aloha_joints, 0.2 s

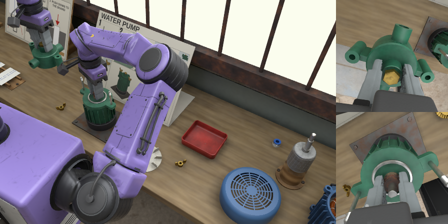R joints 123 5 67 91 99 86 -109, 434 61 145, 0 0 -100, -37 -93 0, 23. L joints 154 52 47 109 -18 -111 79, 436 252 270, 0 0 -100, 0 -100 0, 31. Torso joints 675. Base. Camera -149 -490 863, 62 30 -72, 46 -89 2
[2.680, 0.914, 0.817, 1.910, -0.316, -1.938, 1.384, 0.33, 2.141, 0.088, 1.170, 1.593, 1.723, 1.508, -1.909, 0.24, 0.675, 0.000, 0.000, 0.000]

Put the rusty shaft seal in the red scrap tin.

[2.686, 0.913, 0.818, 1.910, -0.309, -1.943, 1.387, 0.23, 2.187, 0.098, 1.195, 1.572, 1.742, 1.572, -1.957, 0.14, 0.675, 0.000, 0.000, 0.000]
